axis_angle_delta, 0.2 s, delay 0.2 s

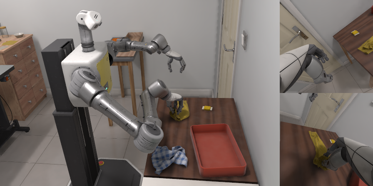R 491 41 837, 6 4 -100, 75 66 7, 0, tips 17 39 135, 25 52 135, 3 51 134, -11 50 131. L 486 422 923, 0 0 -100, -100 0 0, 51, tips 13 -17 134, 25 -84 135, 7 -85 135, -11 -85 131. Base. Camera 553 -1283 1681, -17 86 -47, 99 15 -8

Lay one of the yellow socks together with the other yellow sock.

right position: 0.6 0.4 0.2; rotation: -0.56 0.83 0.00 2.2; thumb: 0.4 3.6 -1.7; index: -0.6 -2.0 -1.0; middle: 0.2 -0.9 -0.5; ring: 0.0 0.1 0.0
left position: 0.0 0.0 0.0; gripper: 5.1; thumb: 0.0 0.0 0.0; index: 0.0 0.0 0.0; middle: 0.0 0.0 0.0; ring: 0.0 0.0 0.0
base: 0.0 0.0 0.0
